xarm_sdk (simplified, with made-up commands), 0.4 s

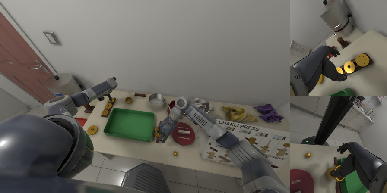R 356 -21 149, 0 0 -100, -92 39 0, 75, tips 15 2 125, 24 92 126, 7 91 125, -10 40 66, -21 39 59. L 487 533 112, 0 0 -100, 20 -98 0, 76, tips 15 -1 124, 24 -93 126, 6 -93 125, -10 -40 66, -22 -39 59. Base. Head 20 49. Camera 108 29 760, 62 23 -75, 35 -94 0
right.set_servo_cartesian([355.7, -21.3, 149.2, 179.9, -0.2, -113.0])
right.set_gripper_position(660)
right.move_thumb(15.2, 2.1, 124.6)
right.move_index(23.8, 91.9, 125.7)
right.move_middle(6.7, 91.5, 125.4)
right.move_ring(-9.8, 39.9, 65.8)
right.move_little(-20.7, 38.8, 59.4)
left.set_servo_cartesian([487.1, 532.8, 112.3, -179.9, 0.1, 11.6])
left.set_gripper_position(676)
left.move_thumb(15.2, -1.3, 124.4)
left.move_index(23.8, -92.8, 125.5)
left.move_middle(6.1, -92.5, 125.3)
left.move_ring(-9.7, -39.8, 65.6)
left.move_little(-21.6, -38.7, 59.4)
base.move(0.0, 0.0, 0.0)
head.move(20.3, 48.7)

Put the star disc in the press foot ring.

right.set_servo_cartesian([372.0, -2.7, 148.0, 179.9, -0.3, -103.6])
right.move_thumb(15.3, 1.6, 124.7)
right.move_index(23.8, 92.1, 125.7)
right.move_ring(-10.2, 40.2, 66.2)
right.move_little(-20.4, 38.8, 59.4)
left.set_servo_cartesian([486.2, 533.6, 82.6, -179.9, 0.2, 11.4])
left.set_gripper_position(674)
left.move_thumb(15.3, -1.1, 124.3)
left.move_index(23.7, -92.3, 125.6)
left.move_middle(6.1, -92.7, 125.3)
left.move_ring(-9.8, -40.5, 66.0)
left.move_little(-21.3, -38.9, 59.8)
